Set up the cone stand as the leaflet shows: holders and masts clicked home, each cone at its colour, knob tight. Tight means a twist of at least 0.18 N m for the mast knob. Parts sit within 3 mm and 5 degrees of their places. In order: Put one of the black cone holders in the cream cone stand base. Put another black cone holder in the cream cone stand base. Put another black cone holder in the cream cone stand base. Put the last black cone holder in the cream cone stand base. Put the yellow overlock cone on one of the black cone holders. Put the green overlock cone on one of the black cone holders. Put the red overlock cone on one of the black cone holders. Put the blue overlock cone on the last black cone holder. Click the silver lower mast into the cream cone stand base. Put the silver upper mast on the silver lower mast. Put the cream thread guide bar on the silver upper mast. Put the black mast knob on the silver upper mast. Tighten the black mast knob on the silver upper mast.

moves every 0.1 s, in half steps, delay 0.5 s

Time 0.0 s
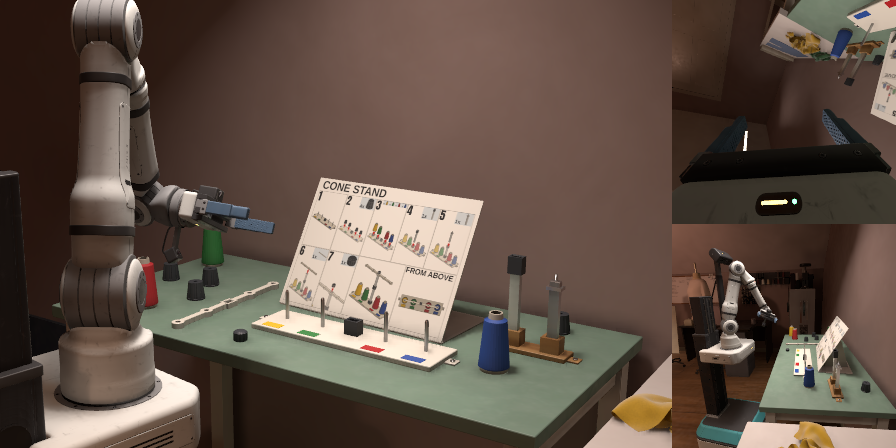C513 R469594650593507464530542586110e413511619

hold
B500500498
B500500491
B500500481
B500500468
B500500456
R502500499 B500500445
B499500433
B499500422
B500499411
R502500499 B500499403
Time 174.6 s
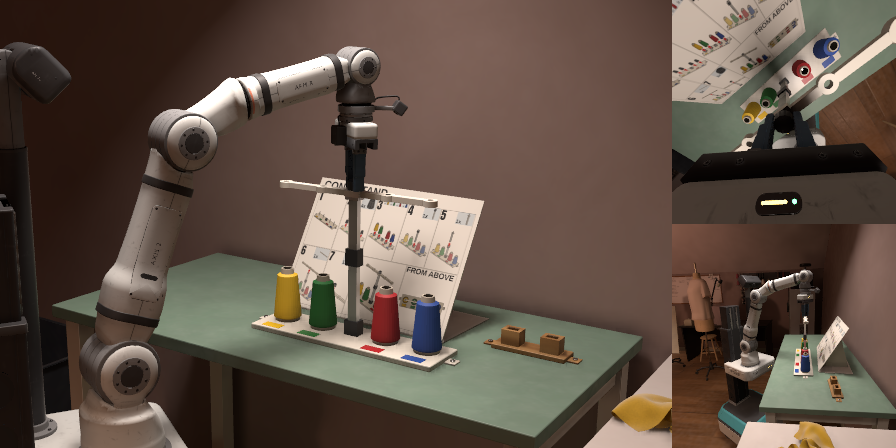C513 R512589695499600499524500403026e436557648

R498500499498612499500
R498500499498610501500
R500500500498610501500
R500500500498610501500
R498500499498610499500
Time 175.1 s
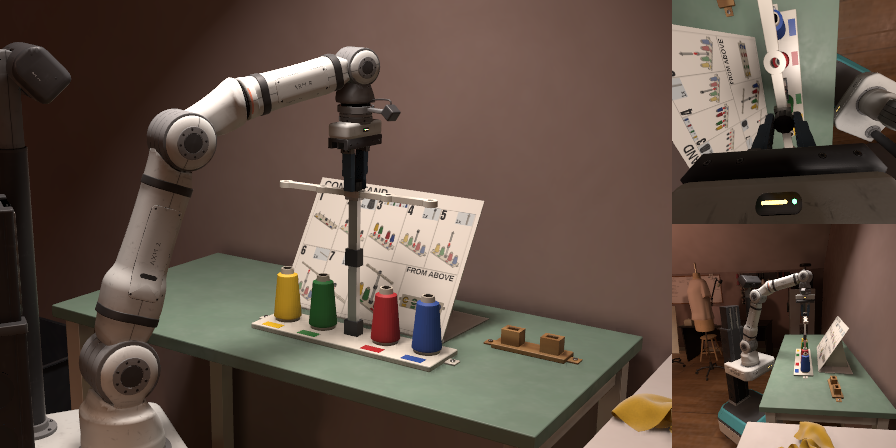C513 R512589695500600500431500428026e435557647

R498500499498604499500
R498500499500566500500
R500500500
R500500500499504502500
hold
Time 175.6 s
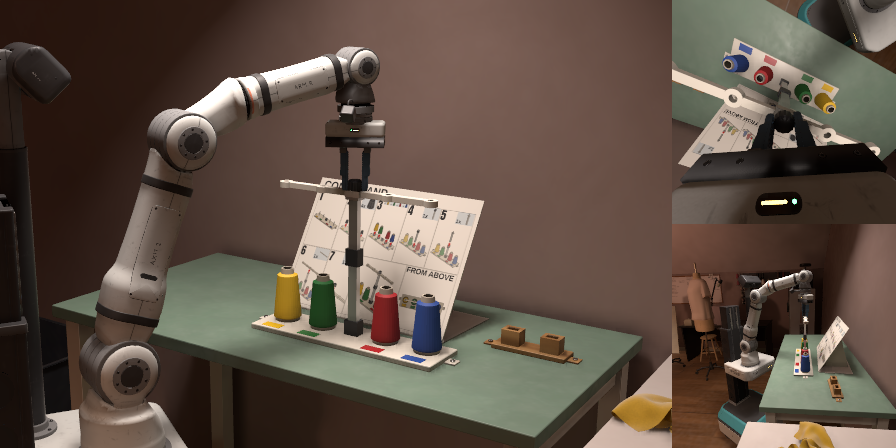C513 R512589695500600499402500520026e435557647

hold
R498500499500500500510
R498500499500500500508
hold
hold
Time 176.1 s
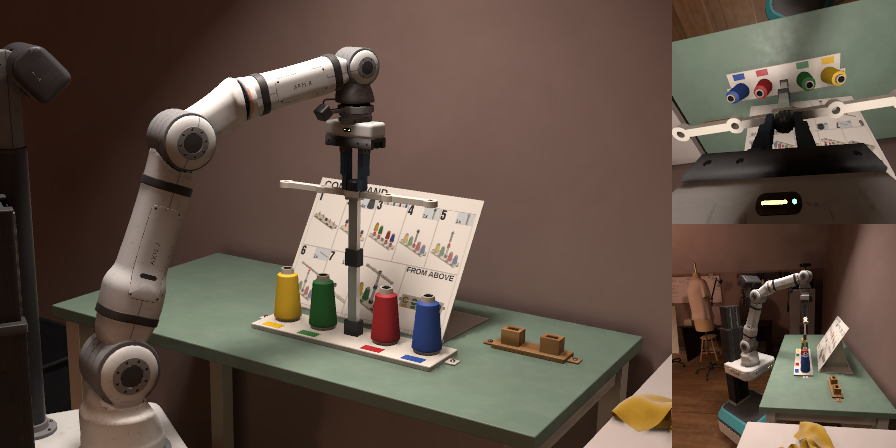C513 R512589695500600499423500564026e435557647

R500500500499492502500
R500500500499458502500
R500500500500422500500
R500500500500402500500
R500500500500398500500
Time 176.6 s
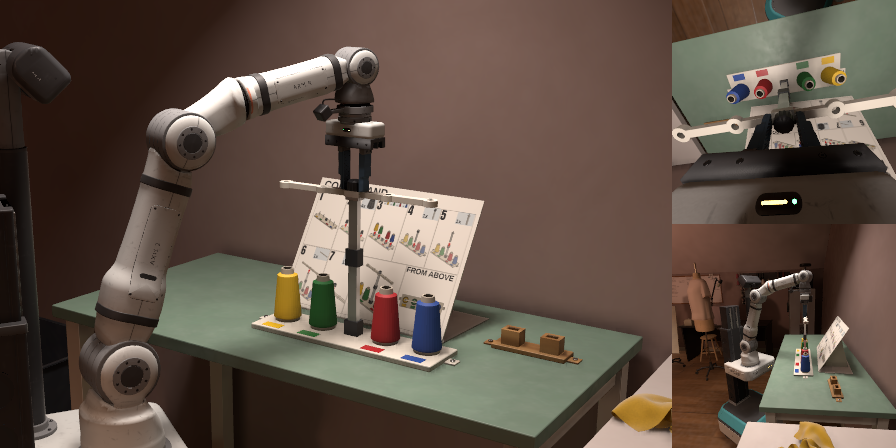C513 R511589695500600499424501564036e435557647

R500500500499398502500
R500500500499398502500
R500500500500398500500
R500500500500398500500
R500500500499396502500
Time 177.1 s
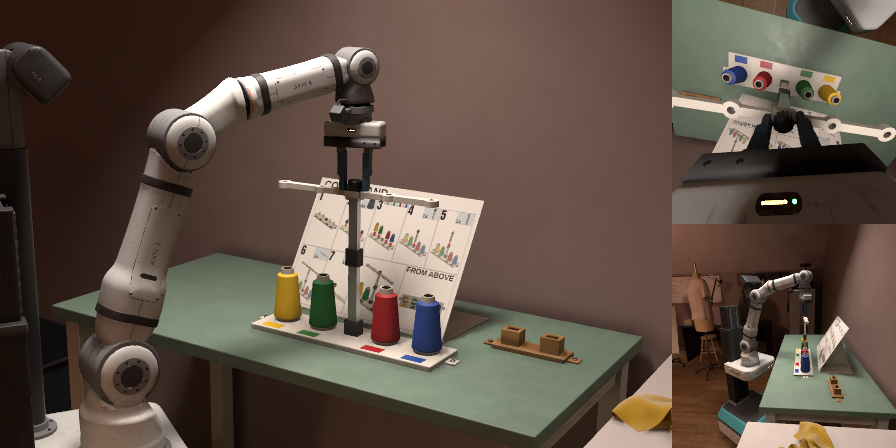C513 R511589695500600499402500522034e435557647

R500500500499396502500
R500500500501398502500
R498498499502398501500
R500500500500398500500
R500500500500398500500
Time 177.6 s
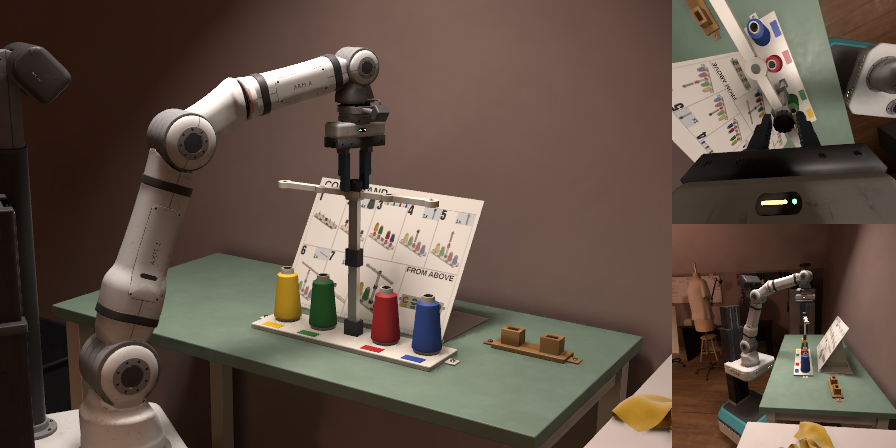C513 R512589695500600499424499435034e435557647

R500500500499398502500
R500500500499398502500
R500500500500398500500
R500500500500398500500
R501500498500398500500
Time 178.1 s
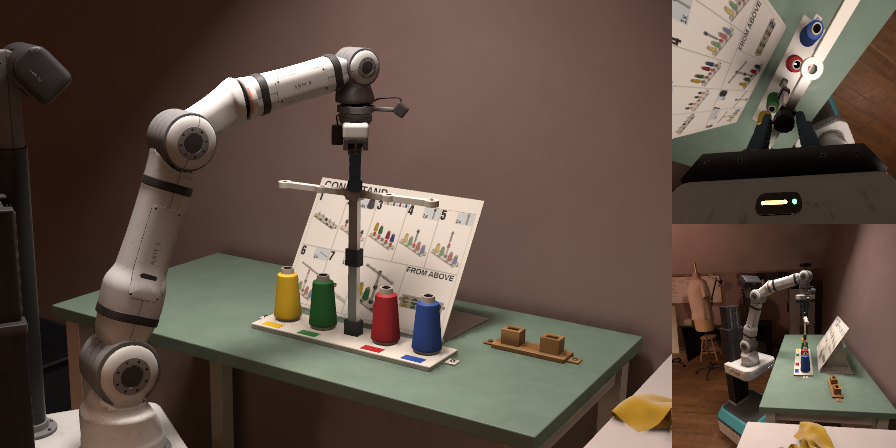C513 R512589695500600499508499400034e435557647

R500500500499404502500
R498500499500438500500
R500500500
hold
R500500500500500500465
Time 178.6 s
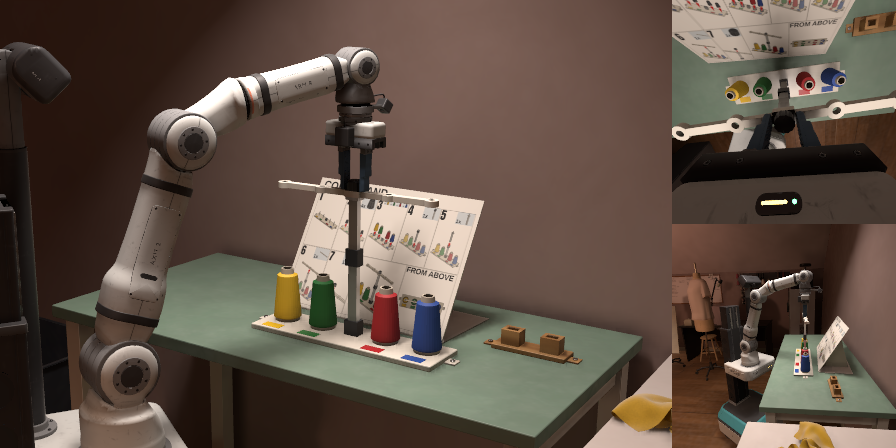C513 R512589695500600499585500447034e435557647

R500500500
hold
hold
R500500500500508500500
R500500500500546500500
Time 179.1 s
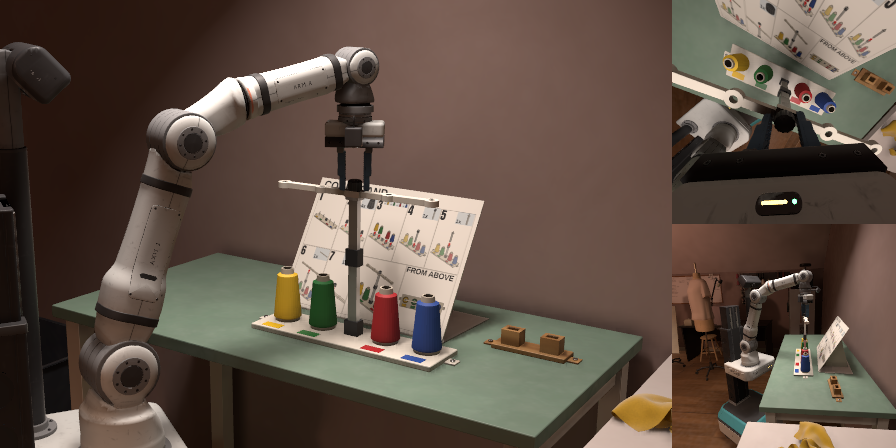C513 R512589695500600499600500490034e435557647

R500500500500588500500
R500500500500610500500
R500500500498614499500
R500500500498614499500
R498500499499614498500
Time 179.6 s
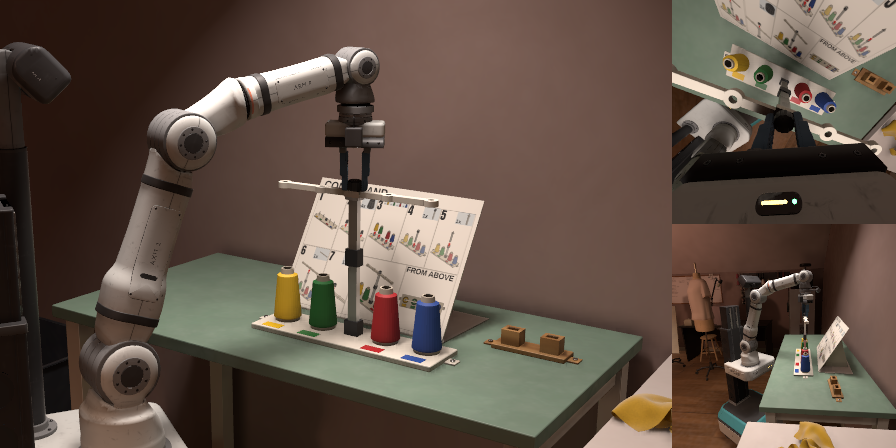C513 R512589695500600499599500488027e435557647

R498500499499614498500
R500500500498614499500
R500500500498614499500
R500500500498614499500
R498500499498614499500
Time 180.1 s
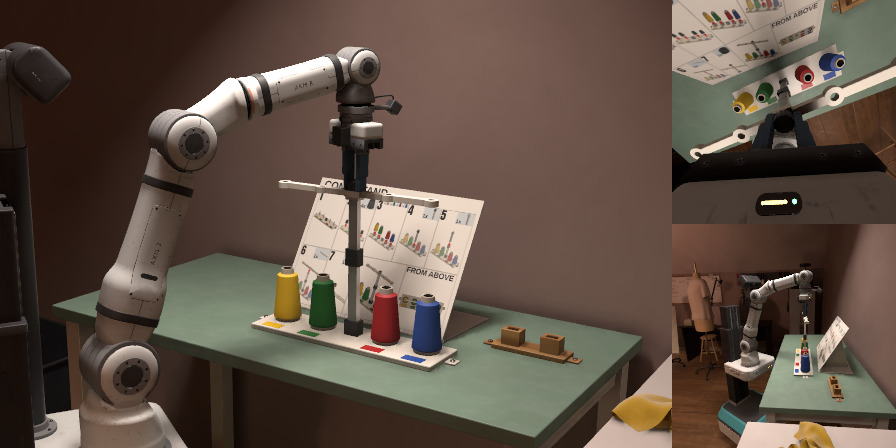C513 R512589695499600499550500414027e436557648

R500500500498614499500
R499500498498614499500
R499500498498616499500
R500500500498614499500
R500500500498614499500
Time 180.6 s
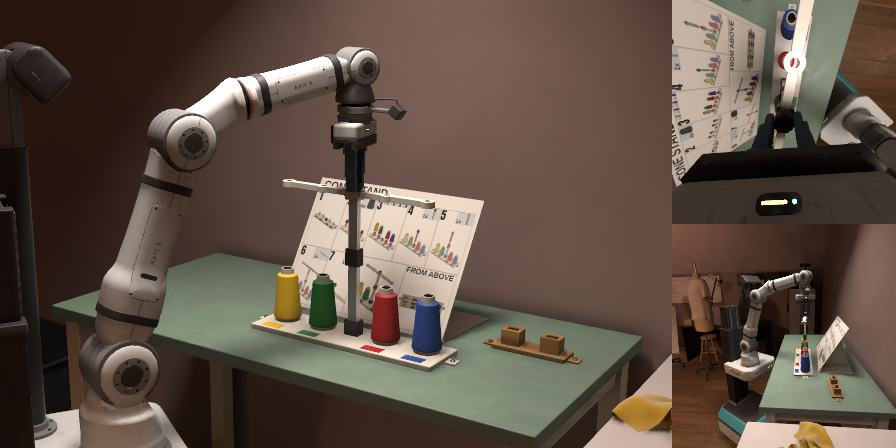C513 R512589695499600499451499413027e435557647

R500500500500616500500
R499502498500610500500
R499502498498570499500
R498502499498530499500
hold
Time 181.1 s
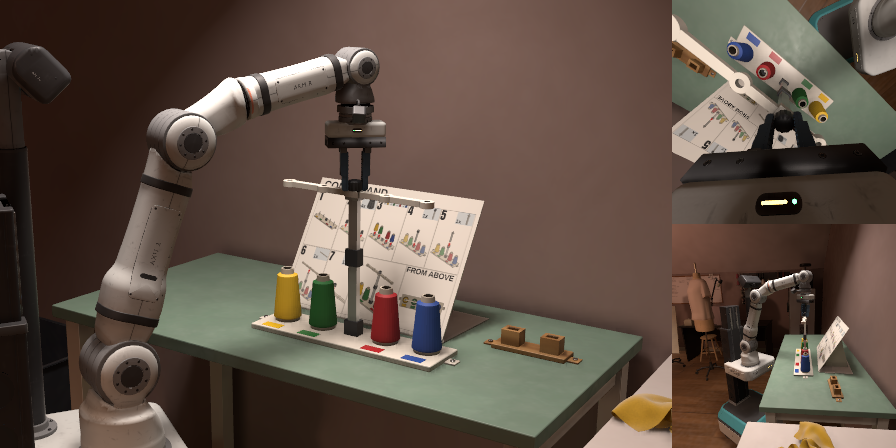C513 R512589695500600499400500497027e435557647

hold
R500500500500500500523
hold
hold
hold
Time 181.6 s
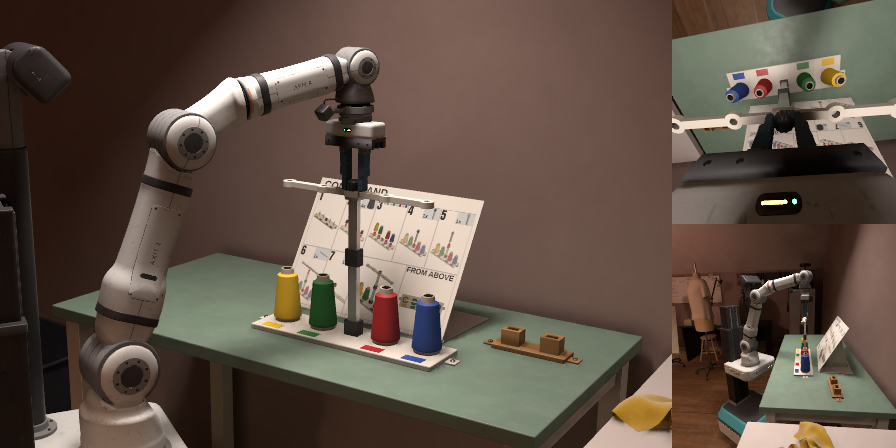C513 R512589695500600499422500563027e435557647

hold
hold
R500496500
R498472499501500498500
R497448497504500495500
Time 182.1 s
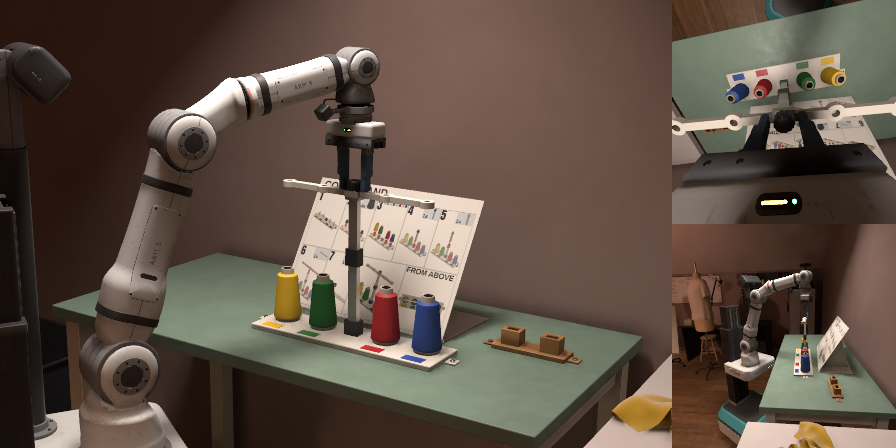C513 R512589695500600499423500564045e435557647

R486444490511500484500
R474456482518500474500
R456464471522500467500
R446474464523500465500
R435482457522500467500
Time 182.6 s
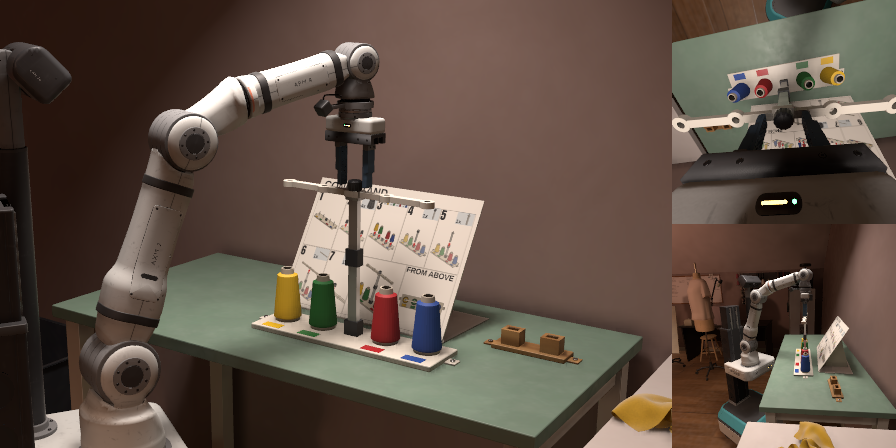C513 R512585695500600499423501564050e436557648

R428486453522500467500
R430490453521500471500
R439494458517500478500
R465498476508500488500
R488500492
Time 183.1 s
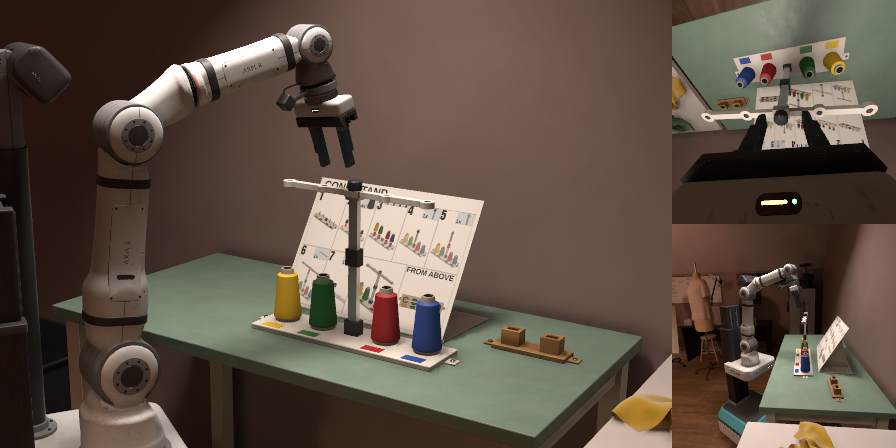C513 R502576689526595515424510565050e415552634

hold
hold
hold
hold
hold
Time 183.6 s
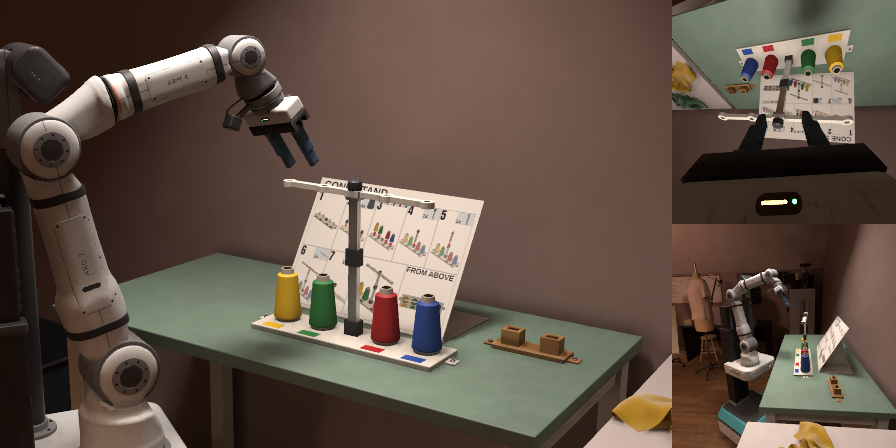C513 R487573679545585527427517566050e387555616

hold
hold
hold
hold
hold
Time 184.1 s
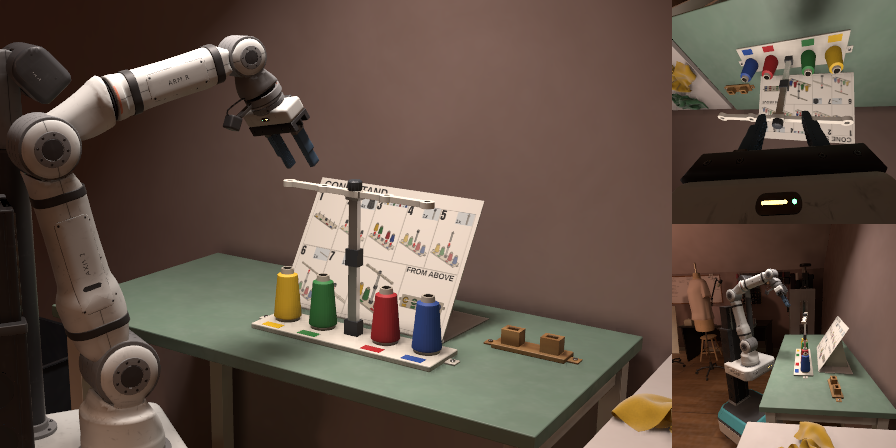C513 R487573680544585527427517566050e386555616

hold
hold
hold
hold
hold
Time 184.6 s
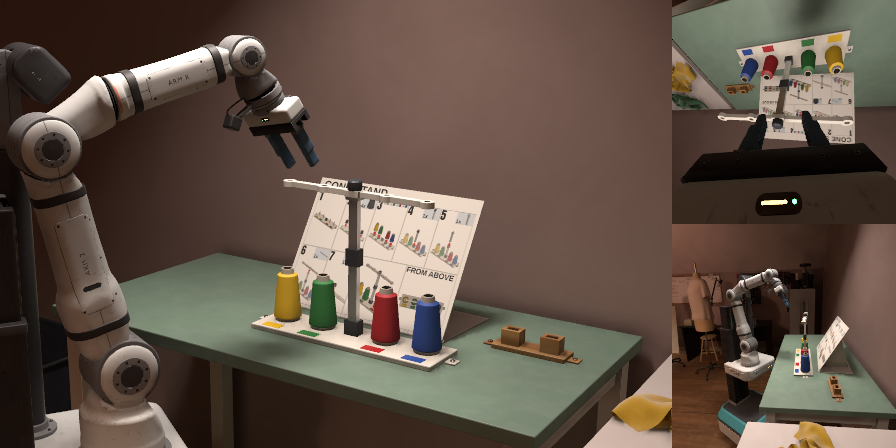C513 R487573680544585527427517566050e386555616

done
